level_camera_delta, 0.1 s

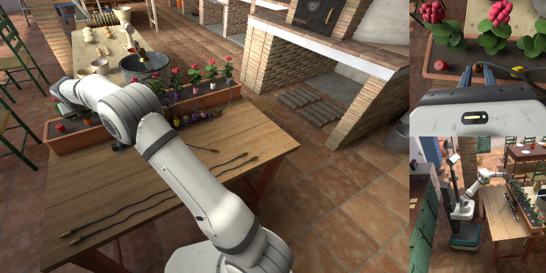R -506 490 611, -35 81 47, 80 0 60, 27. Base. Camera 1446, 0 71 70, 100 0 0

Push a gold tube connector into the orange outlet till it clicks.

R504492495 B500500500
